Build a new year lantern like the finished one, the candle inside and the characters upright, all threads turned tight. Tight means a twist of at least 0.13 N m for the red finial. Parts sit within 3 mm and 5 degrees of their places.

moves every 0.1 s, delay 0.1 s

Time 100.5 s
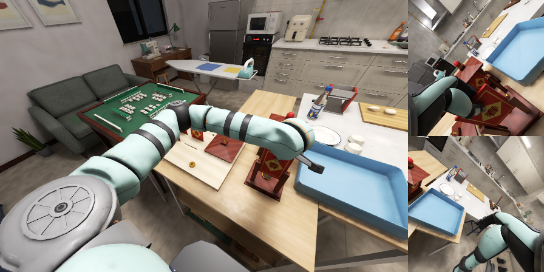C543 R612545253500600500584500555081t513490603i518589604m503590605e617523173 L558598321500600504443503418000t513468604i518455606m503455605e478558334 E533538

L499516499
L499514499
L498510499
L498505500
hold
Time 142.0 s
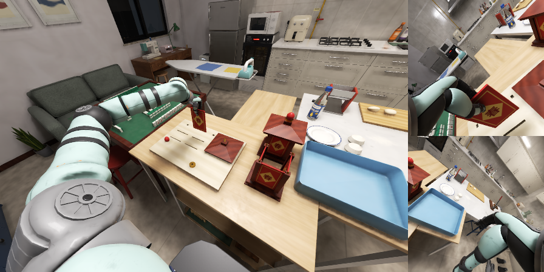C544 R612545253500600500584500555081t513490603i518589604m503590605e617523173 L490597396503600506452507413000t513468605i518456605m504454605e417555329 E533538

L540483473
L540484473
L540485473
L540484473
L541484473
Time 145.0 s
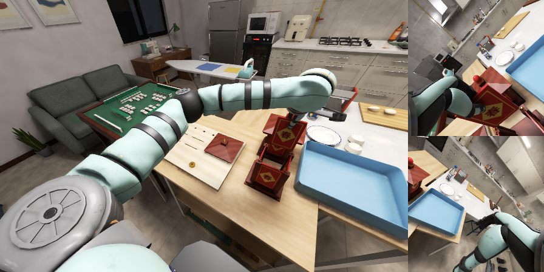C543 R612545253500600500584501555081t513490603i518589604m503590605e616523173 L572579343503600505453506412000t513468605i518456605m504454605e486548331 E533538

hold
L498498500
hold
hold
L499500498500504500500
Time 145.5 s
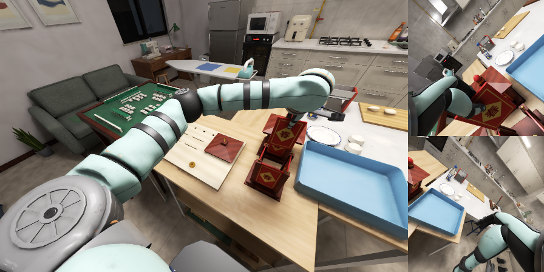C543 R612545253500600500584501555081t513490603i518589604m503590605e616523173 L571579343503600505453506412000t514467604i517455605m504455605e485548331 E533538

L499502498500508499500
L498503498500507499500
L498503499500504499500
L498503499500502500500
L499502499t500493498i500506498m500501499
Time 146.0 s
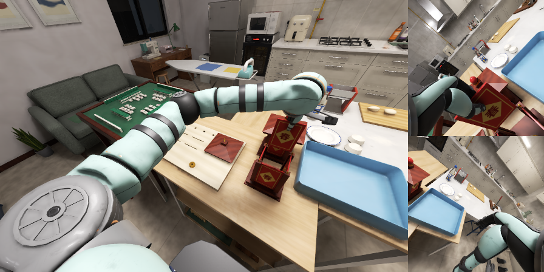C544 R612545253500600500583500555081t513490603i518589604m503590605e617523173 L571581342504600505444507417000t514467604i517455605m504455605e483550332 E533538

hold
hold
hold
hold
hold
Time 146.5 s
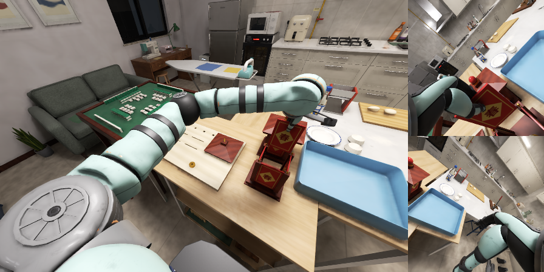C543 R612545253500600500584501555081t513490603i518589604m503590605e616523173 L572582342504600505444506417000t513467604i518455605m504454605e483551332 E533538

hold
L499499499500499499500
L499501498500499498500
L498502499
L498502500
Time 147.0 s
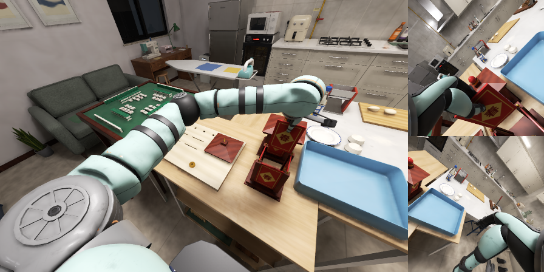C543 R612545253500600500584501555081t513490603i518589604m503590605e616523173 L572583342505600505445507417000t513467604i518455605m504454605e483551332 E533538

L498503500
L498502499
hold
hold
L499504500
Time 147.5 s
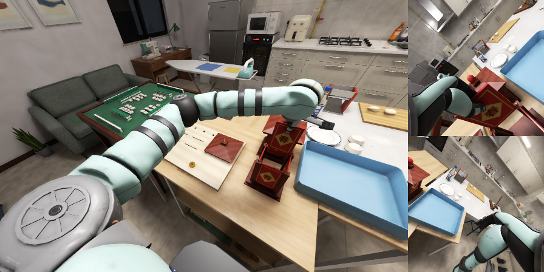C543 R612545253500600500584501555081t513490603i518589604m503590605e616523173 L572584342505600505445507417000t513467604i518455605m504454604e482552332 E533538

L499511500500499500500
L498514500
L498515500500499500500
L498516499
L499516499
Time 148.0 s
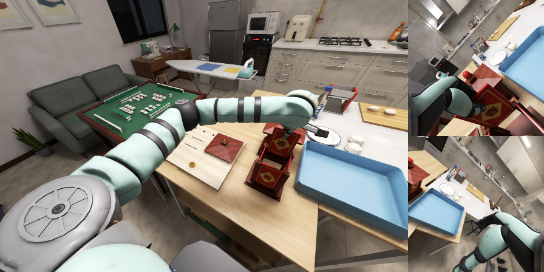C543 R612545253500600500584501555081t513490603i518589604m503590605e616523173 L572592342505600505446507416000t513467604i518455605m504454604e482556332 E533538

L499516499500500500500
L498517500
L498516500
L498516499
L499513499
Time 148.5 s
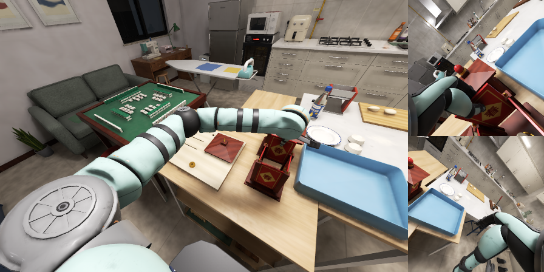C543 R612545253500600500584501555081t513490603i518589604m503590605e616523173 L572602342505600505446507416000t513467604i518455605m504454605e482562331 E533538

L499510500e501503499
L498506500
hold
hold
hold
Lm500501500
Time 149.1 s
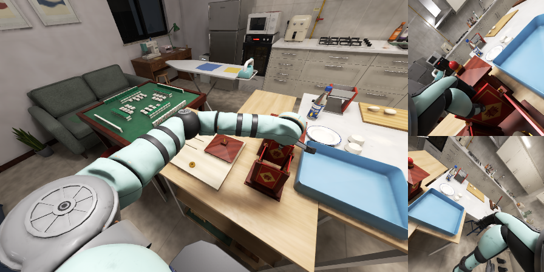C543 R612545253500600500584501555081t513490603i518589604m503590605e616523173 L572606342505600505446507416000t513467604i518455605m504454605e482564331 E533538

hold
hold
L499503500499500500500
L499509500
L499512500
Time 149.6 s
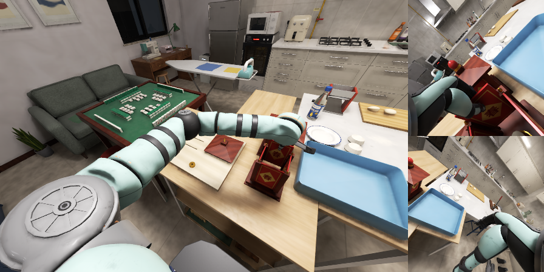C543 R612545253500600500584501555081t513490603i518589604m503590605e616523173 L572608342504600504446506416000t513467604i518455605m504453605e482564331 E533538

L499512499499500500500
L498513499
L498513500
L499511500
L499509499
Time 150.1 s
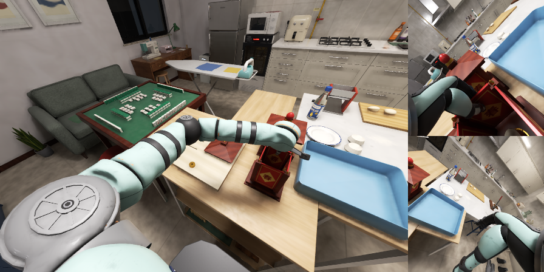C543 R612545253500600500584501555081t513490603i518589604m503590605e616523173 L572616342504600503446505416000t513467604i518455605m504453605e482568330 E533538

L498504499
hold
hold
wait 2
L499499500500499500500t500497499i500503499m500501500
Lt500499500i500500501m500501500
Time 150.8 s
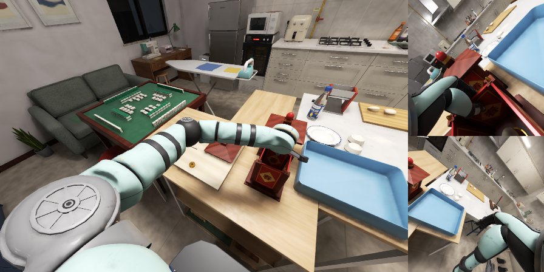C543 R612545253500600500584501555081t513490603i518589604m503590605e617523173 L572618342504600503446505416000t513467604i518455605m504453605e482570330 E533538

Lt500501500i500499500m500499500
L498497500t500502500i500498500m500498500
L498491500t500502500i500498499m500497500
L498484500t500503500i500495500m500496500
L493476504500501500500t500509500i500488499m500492500
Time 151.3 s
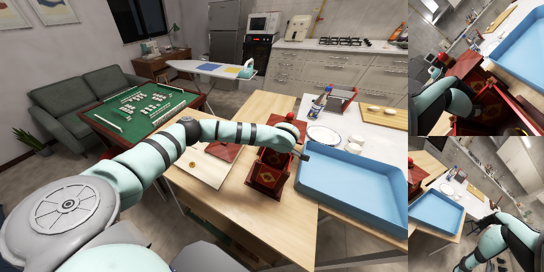C544 R612545253500600500584501555081t513490603i518589604m503590605e616523173 L572615342504600503447505415005t513470605i518455606m504451605e482569330 E533538

L486471509t500514500i500481498m500487500
L474476517500500501500t500517500i500481499m500484500
L463486525499500501500t500518500i500480499m500483500
L458496529499500501500i500487500m500487500e461494511
L458504530499501501500
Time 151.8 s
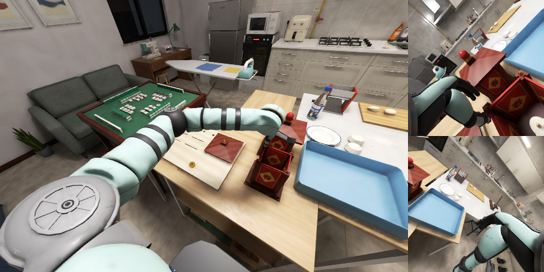C543 R612545253500600500583501555081t513490603i518589604m503590605e616523173 L559605352503600502446504416045t513489605i518432606m504432605e472564335 E533538

L458509529
L458511528499500501500
L459512529i500499500
L460513529500500501500
L461514527500501501500
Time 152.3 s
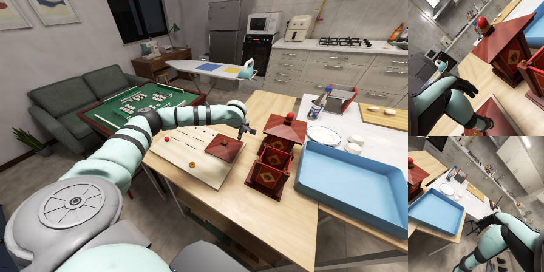C543 R612545253500600500583501555081t513490603i518589604m503590605e617523172 L537612368502600501445502416055t513495605i518427605m504427605e450564337 E533538

L464516525499501501500
L471518520
L480517513500500501500
L489513507
L496509501
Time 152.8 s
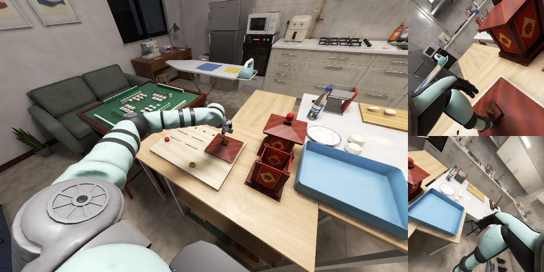C543 R612545253500600500584500555081t513490603i518589604m503590605e617523172 L521621379500600500444500417056t513495605i518426605m504427605e439567335 E533538

L499504499
hold
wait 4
L500498499
L501498499
hold
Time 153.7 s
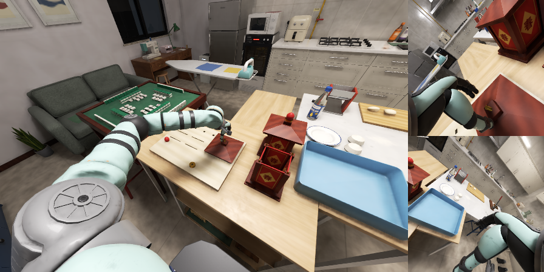C543 R612545253500600500584500555081t513490603i518589604m503590605e617523173 L521623380500600500444500417056t513495605i518426605m504427605e438568335 E533538

hold
hold
L500506499t500496500i500505500m500505500
L500514499
L500519498i500505500m500505500
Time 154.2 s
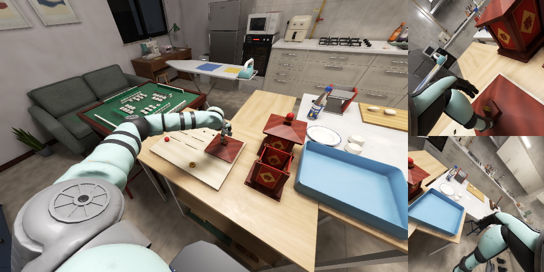C543 R612545253500600500584500555081t513490603i518589604m503590605e617523173 L522626380500600500444500417052t513493605i518428605m504429605e439569335 E533538

L500519499t500497500i500505500m500505500
L499515499500499500500t500497500i500505500m500505500
L499510499t500496500i500505500m500505500
L500504499i500505500m500505500
L500500499t500496500i500505500m500505500
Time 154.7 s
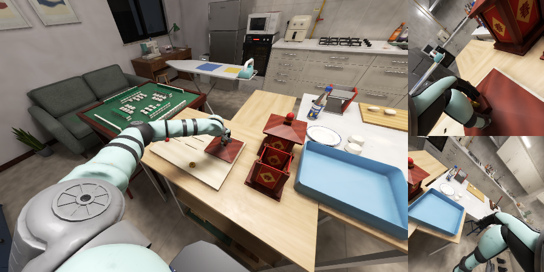C543 R612545253500600500584500555081t513490603i518589604m503590605e617523172 L522634379500600500445500416040t513488605i518436605m504436605e440574334 E533538

Lt500496500i500505500m500505500e502496502
Lt500495500i500505500m500505500
Lt500495500i500505500m500505500
Lt500494500i500505500m500505500
Lt500495499i500503499m500502499
Lt501485497i500508498m500504498
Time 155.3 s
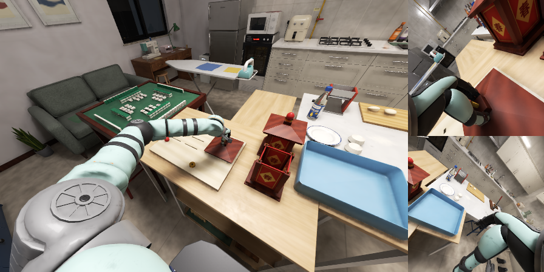C544 R612545253500600500584500555081t513490603i518589604m503590605e617523173 L522634379500600500445500416029t513484605i518443606m504443606e441573334 E533538

L499497499t502476493i499513496m500507497
L499489499t502474492i499515495m500508497
L500478499t502474492i499517495m500510497
L501465498i500517494
L502455496
L505450493
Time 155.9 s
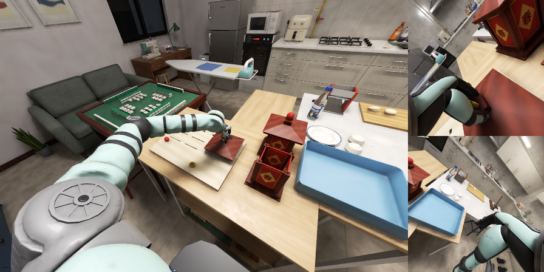C544 R612545253500600500584501555081t513490603i518589604m503590605e617523172 L522626379500600500445500416026t513482605i517443605m503443606e439569335 E533538

L507448491
L511450486
L516452482
L521456477
L525462472
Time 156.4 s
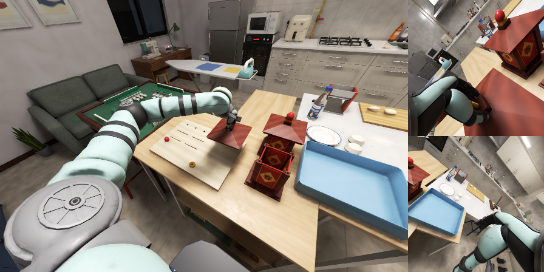C544 R612545253500600500584500555081t513490603i518589604m503590605e617523172 L527600373500600500445500416026t513482605i518444605m503443606e441557337 E533538

L529470468
L532477465
L533483463500501500500
L533487462
L533490462
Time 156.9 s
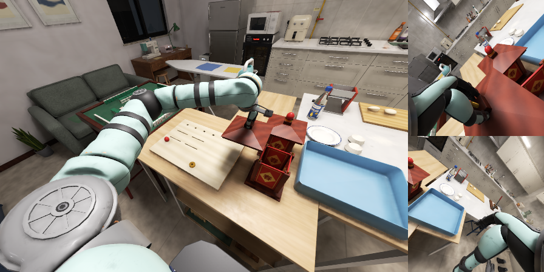C544 R612545253500600500584500555081t513490603i518589604m503590605e617523172 L544586355500600500445500417026t513482605i518444605m503443606e456549338 E533538

L533493462
L532500464
L528507467
L519515477
L510520487
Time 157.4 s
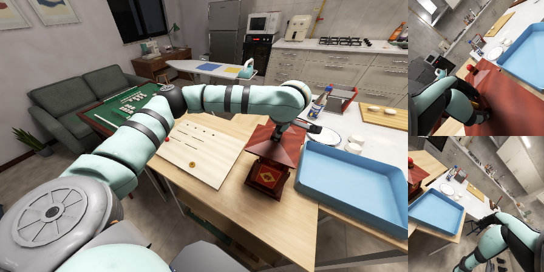C543 R612545253500600500584501555081t513490603i518589604m503590605e616523173 L562586336499600500445500417026t513482605i518444605m503443606e476547335 E533538

L502516495
L498509499
L498503500
hold
hold
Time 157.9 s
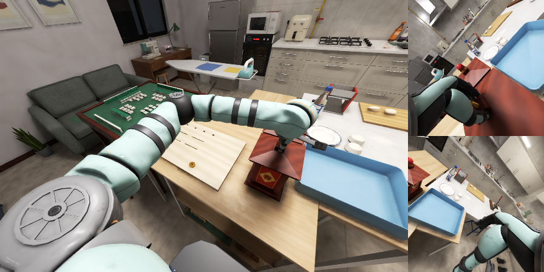C544 R612545253500600500583501555081t513490603i518589604m503590605e617523172 L565594332500600500445500417026t513482605i518444605m503443606e479551333 E533538

hold
hold
hold
hold
hold
L497497499
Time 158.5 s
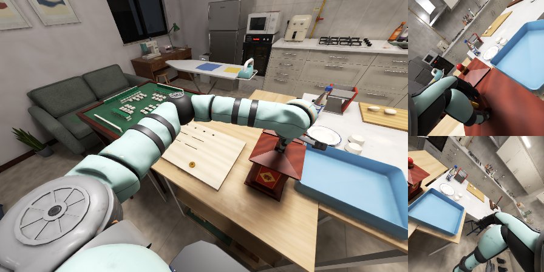C544 R612545253500600500584501555081t513490603i518589604m503590605e616523172 L565594332500600500445500417026t513482605i518444605m503443606e479551333 E533538

hold
hold
hold
L499499500
L500501500500500501500
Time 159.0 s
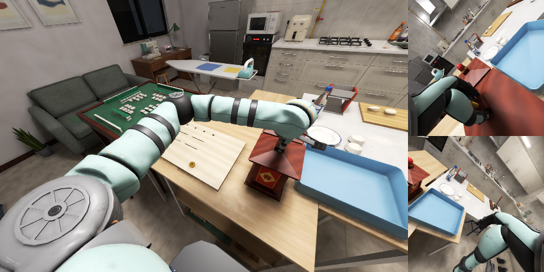C544 R612545253500600500584501555081t513490603i518589604m503590605e616523172 L565594332500600500445500417026t513482605i518444605m503443606e479551334 E533538

L500503499500501502500
L500503499
L500502499
L499502499
L498502499
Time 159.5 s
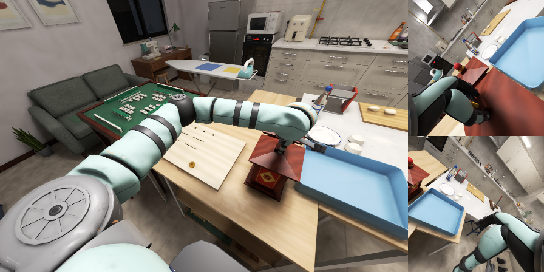C544 R612545253500600500584501555081t513490603i518589604m503590605e616523173 L565596332498600500444499417026t513482605i518444605m503443606e480552333 E533538

L498502500
L499502500
L499502499t501474492i499516495m501510496
L499501499
hold
